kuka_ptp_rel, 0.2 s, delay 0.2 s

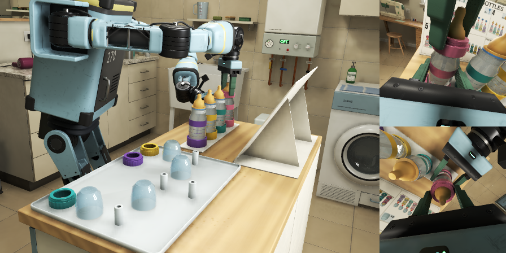R joints 99 1 -85 62 84 -93 -146, 535 19 148, 1 -1 -100, -44 90 -1, 57. L joints 89 25 -119 105 -27 -62 -62, 538 18 77, 89 -42 -18, -43 -90 -1, 57. Torso joints 497. Base. Camera 509 -1300 416, -8 95 -31, 99 10 5

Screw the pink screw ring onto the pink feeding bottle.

R: PTP_REL {A1 -0.04, A2 -0.04, A3 -0.09, A4 -0.13, A5 0.04, A6 0.22, A7 23.86}
R: GRIP(47.9)
L: PTP_REL {A1 -0.15, A2 -0.05, A3 -0.05, A4 -0.16, A5 -0.06, A6 0.07, A7 0.11}
L: GRIP(47.0)
